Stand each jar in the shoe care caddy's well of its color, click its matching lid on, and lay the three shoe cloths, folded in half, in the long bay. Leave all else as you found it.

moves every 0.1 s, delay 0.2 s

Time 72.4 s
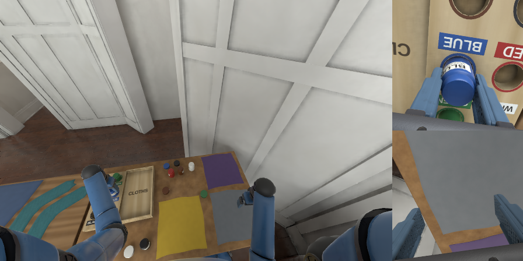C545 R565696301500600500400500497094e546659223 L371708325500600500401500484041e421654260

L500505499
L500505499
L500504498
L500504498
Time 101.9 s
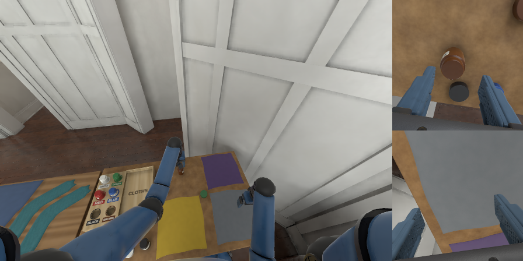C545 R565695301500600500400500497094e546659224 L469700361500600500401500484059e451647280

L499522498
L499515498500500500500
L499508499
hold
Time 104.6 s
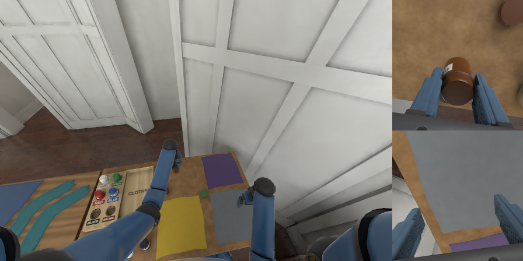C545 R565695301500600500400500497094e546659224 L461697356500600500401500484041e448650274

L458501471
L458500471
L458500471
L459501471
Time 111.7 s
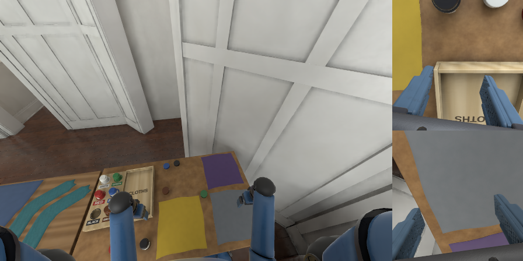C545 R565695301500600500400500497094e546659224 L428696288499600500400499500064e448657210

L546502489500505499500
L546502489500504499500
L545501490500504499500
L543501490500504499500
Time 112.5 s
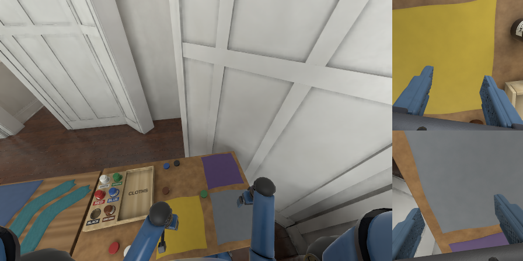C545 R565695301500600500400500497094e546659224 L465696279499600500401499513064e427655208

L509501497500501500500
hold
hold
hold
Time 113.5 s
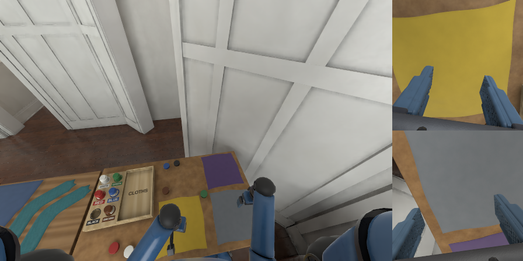C545 R565695301500600500400500497094e546659224 L473696278500600500401500516064e425656213

B500502504
B500509517
L500501499 B499519535
B499528550
B498534559
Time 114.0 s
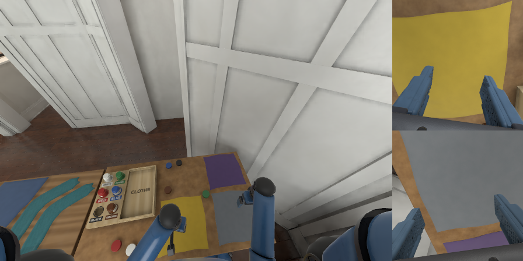C545 R564695301499600500400499497094e545659223 L472696278499600500401499516064e424656214

B498535563
B498533559
B499527550
B499518535
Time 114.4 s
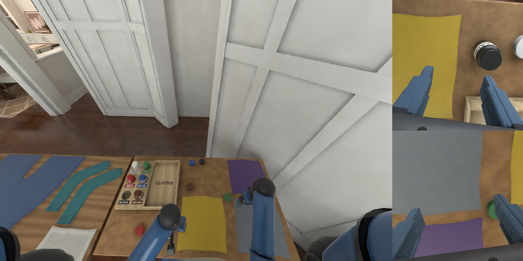C545 R566695301500600500400500497094e550659222 L474697277500600500401500516064e429656214

B499508518
hold
hold
hold
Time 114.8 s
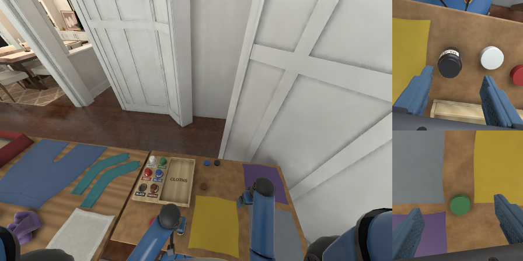C545 R566695301501600500400501497094e547659224 L474697278500600500401500516064e427656213

hold
hold
hold
hold
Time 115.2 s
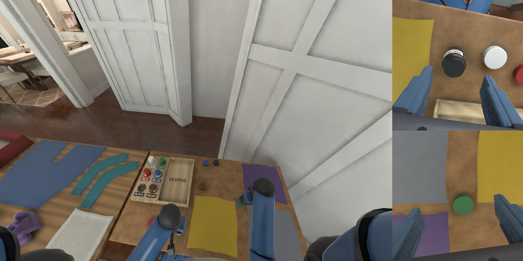C545 R565695301500600500400500497094e545659224 L473696278500600500401499516064e425656213

hold
hold
L503506499500500500496
L504513499
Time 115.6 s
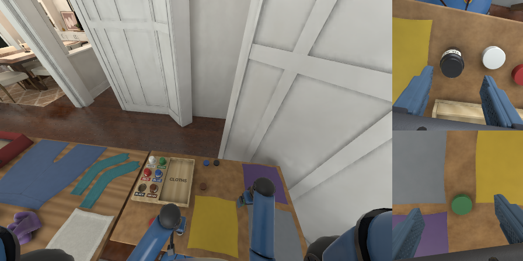C545 R565695301500600500400500497094e546659224 L473696278500600500401500516064e425656213

L505518499
L505521499
L504523499
L502523499500499500500
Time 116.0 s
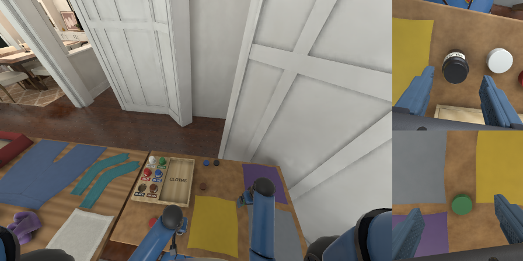C545 R565695301500600500400500497094e546659224 L474701278500600500401500516062e425656214

L501520498
L500515498
L500508498
hold
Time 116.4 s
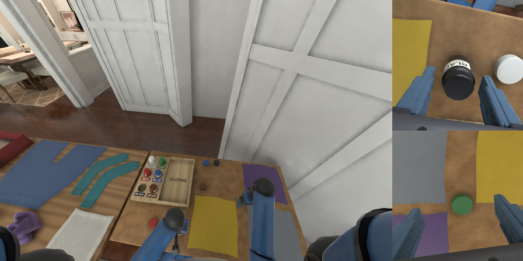C545 R565695301500600500400500497094e546659224 L475711278499600500401499515060e424656213

L501501499
L501501499500500500494
hold
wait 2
L500501498501500500494
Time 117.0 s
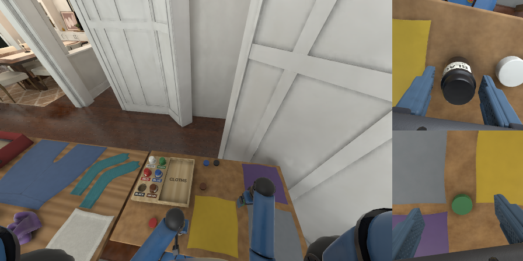C545 R565695301500600500400500497094e546659224 L475713278500600500401500515060e425656213

hold
L500501499500500500494
hold
L501501498500500500494
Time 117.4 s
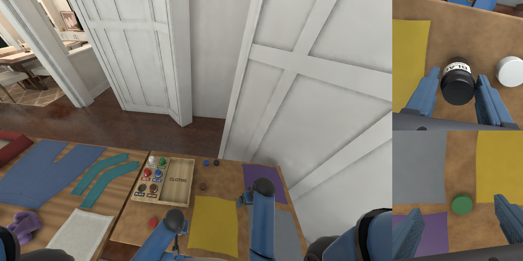C545 R565695301500600500400500497094e546659224 L475713278500600501401500515048e424656213

L501501498
L500501498500500500494
hold
hold
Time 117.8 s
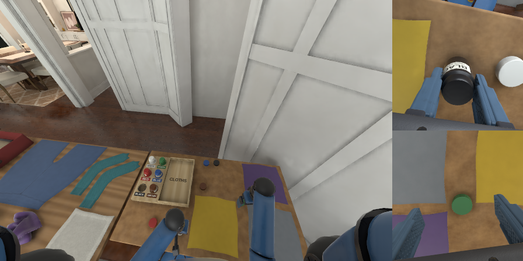C545 R565695301500600500400500497094e546659224 L475713278500600500401500515041e424656213

L501493499
L500485499
L499476499
L496470501
L485472509
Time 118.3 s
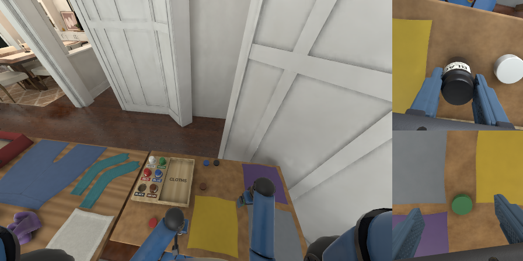C545 R565695301500600500400500497094e546659224 L475709278500600500401500515041e424656213

L471479517
L462489523
L458497525
L457500526
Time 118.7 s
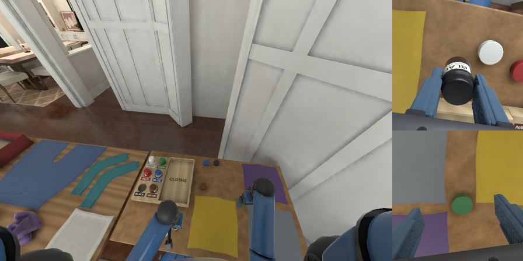C545 R565695301500600500400500497094e546659224 L468697282500600500401500515041e429656212

L456501526
L456501526
L456501526
L456501527
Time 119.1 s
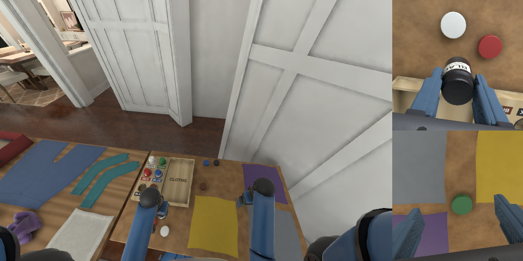C545 R565695301500600500400500497094e546659224 L450696294500600500401500515041e439658214

L457501529
L461501533
L465501537
L468500539
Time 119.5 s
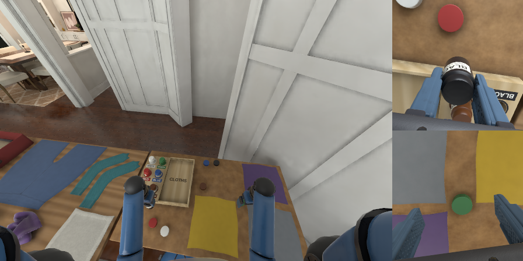C545 R565695301500600500400500497094e546659224 L431696306500600500401500515041e442660227

L470500539
L474503534
L480507527
L488511516501500500500
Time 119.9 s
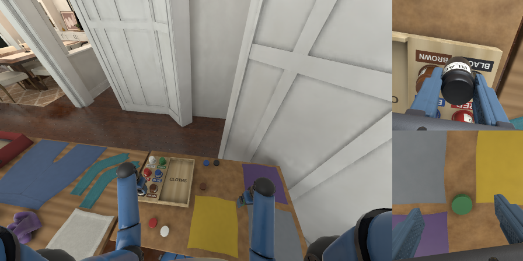C545 R565695301500600500400500497094e546659224 L417697323500600500401500515041e438659246

L495513506
L499509500
L501503499
hold
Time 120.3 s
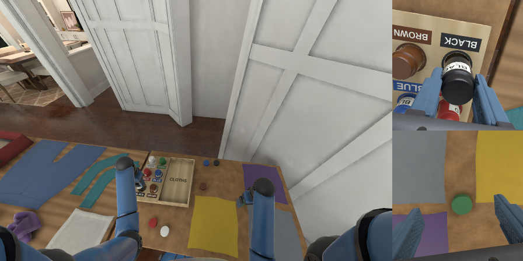C545 R565695301500600500400500497094e546659224 L411701332500600500401500515041e435657254

hold
hold
L500502499
L500504499
L501505499
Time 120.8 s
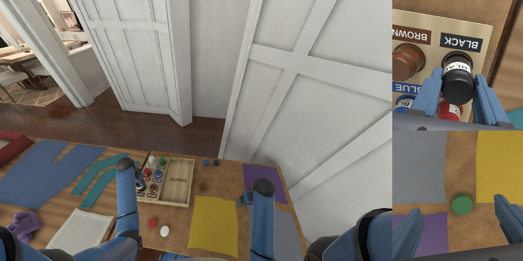C545 R565695301500600500400500497094e546659224 L411702332500600500401500515041e435658254

L501505499
L500505499
L500505498
L500506498
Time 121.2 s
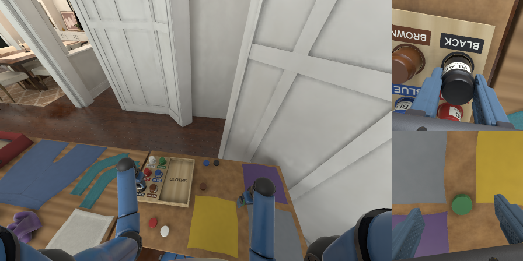C545 R565695301500600500400500497094e546659224 L411704332500600500401500515041e435658254

L500506499
L500505499
L500505499
L501506498
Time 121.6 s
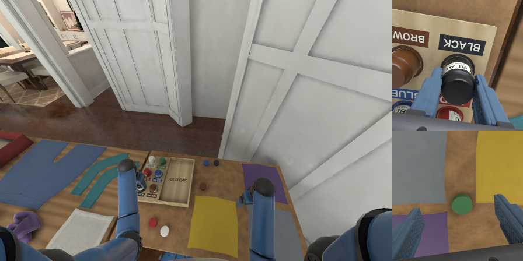C545 R565695301500600500400500497094e546659224 L411706332500600500401500515041e435658253

L501506498
L500505499
L500505499
L500504499
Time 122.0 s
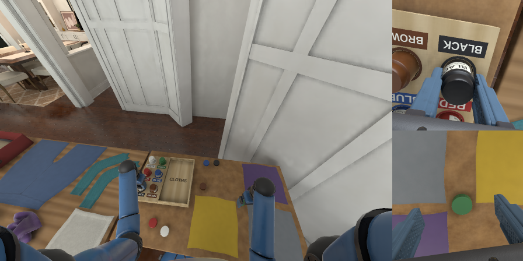C545 R565695301500600500400500497094e546659224 L411708332500600500401500515041e435658253

L500505498
L500500498
hold
hold
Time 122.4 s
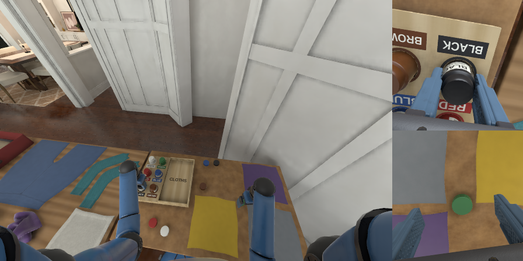C545 R565695301500600500400500497094e546659224 L411710333500600500401500515041e435658254

R500500499
L500500499
hold
L499500499500500500517
hold
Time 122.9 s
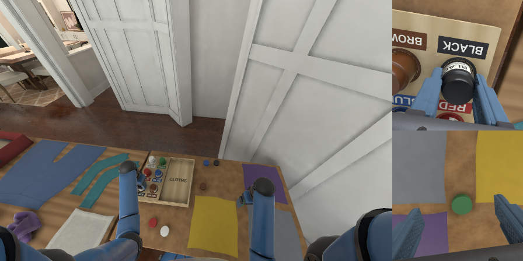C545 R565695301500600500400500497094e546659224 L411710332500600500401500515041e435658253

hold
hold
hold
hold
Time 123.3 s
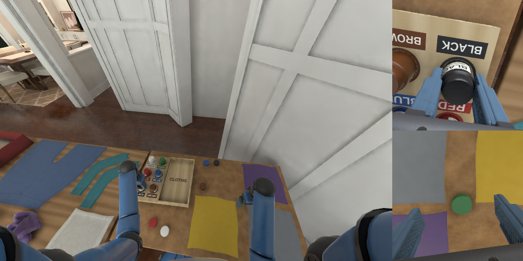C545 R565695301500600500400500497094e546659224 L411710332500600500401500515048e435658253

hold
hold
L501493499
L502484497
L506477491
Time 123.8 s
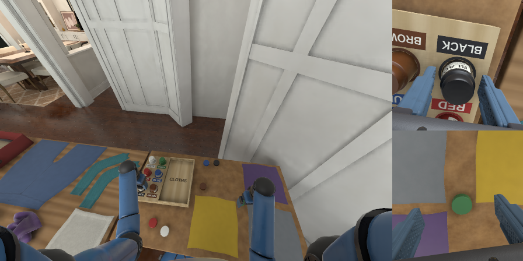C545 R565695301500600500400500497094e546659224 L411709332500600500401500515058e435658253

L513475482500500500504
L522483472
L530494462
L534500458
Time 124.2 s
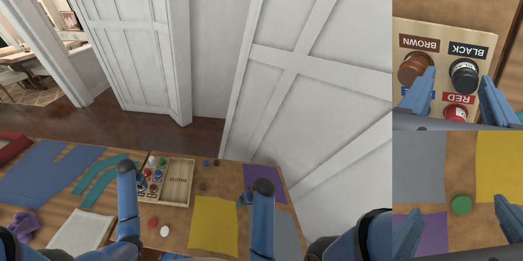C545 R565695301500600500400500497094e546659224 L415699327500600501401500515058e437658250

L534501457
L534501457
L534502458
L534502458
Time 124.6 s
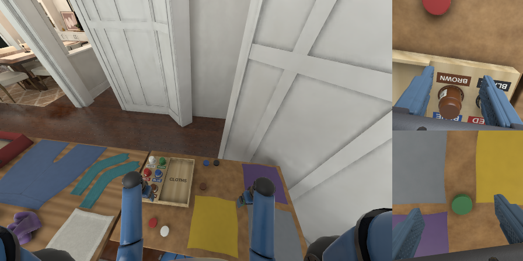C545 R565695301500600500400500497094e546659224 L428698312499600501401499515062e442660232

L534502457
L534502457
L533505459
L527519466
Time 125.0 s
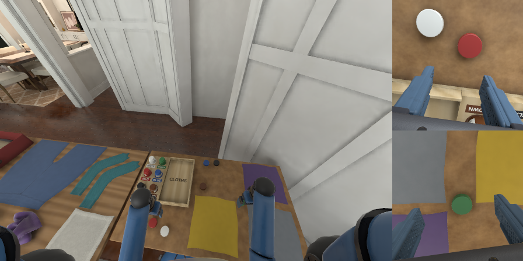C545 R565695301500600500400500497094e546659224 L444698291499600501401499515062e441657212

L520533475
L511540486
L504540495
L502532499
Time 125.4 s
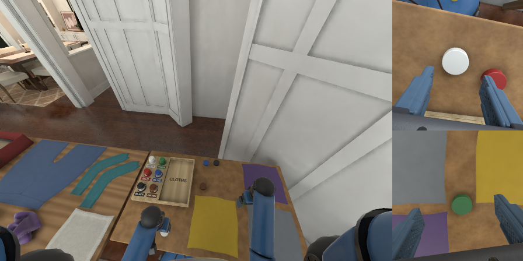C545 R565695301500600500400500497094e546659224 L454708278499600500401499515062e431652199

L501522499
L501512499
L500504499500500500500
hold
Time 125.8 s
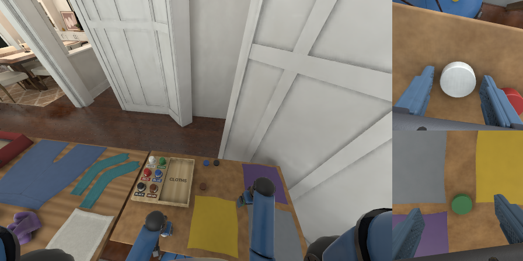C545 R565695301500600500400500497094e546659224 L455720277500600500401500515062e430652199

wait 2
L501501498500500500460
L501501498500500500460
L501501499500500500460
L500501499
L500501499500500500460
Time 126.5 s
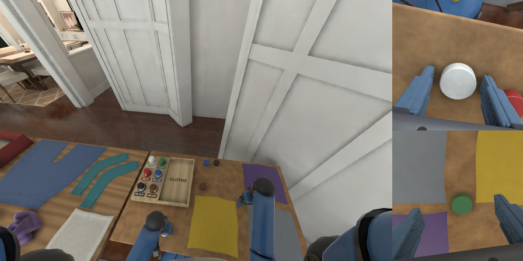C545 R565695301500600500400500497094e546659224 L455720278500600500401500515062e430652199

L500500499500500500460
L501500499500500500490
L501501499500500500490
L500501498500500500490
